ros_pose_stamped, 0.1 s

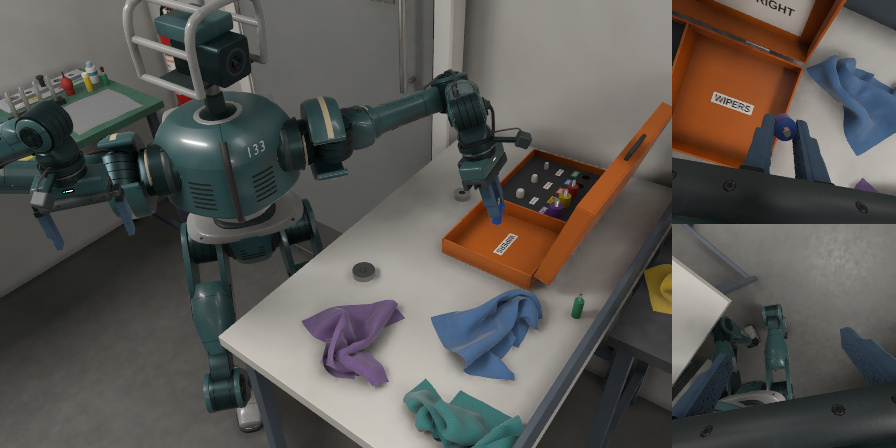R 299 -239 291, 0 0 -100, 0 -100 0, 110. L 307 502 169, 24 24 -94, 71 -71 0, 19. Base. Camera 1143 55 879, -78 11 -62, 21 97 -9
right_pose: {position: {x: 0.2994, y: -0.2393, z: 0.2912}, orientation: {x: -1.000, y: 0.000, z: -0.002, w: 0.002}}
right_gripper: {position: 0.1100}
left_pose: {position: {x: 0.3069, y: 0.5015, z: 0.1691}, orientation: {x: -0.910, y: -0.376, z: -0.161, w: 0.068}}
left_gripper: {position: 0.0195}
base: {forward: 0.0000, left: 0.0000, turn_left: 0.000}

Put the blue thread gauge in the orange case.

right_pose: {position: {x: 0.2996, y: -0.2396, z: 0.2911}, orientation: {x: -1.000, y: 0.000, z: -0.002, w: 0.002}}
left_pose: {position: {x: 0.2777, y: 0.5423, z: 0.1678}, orientation: {x: -0.892, y: -0.416, z: -0.158, w: 0.075}}
left_gripper: {position: 0.0097}
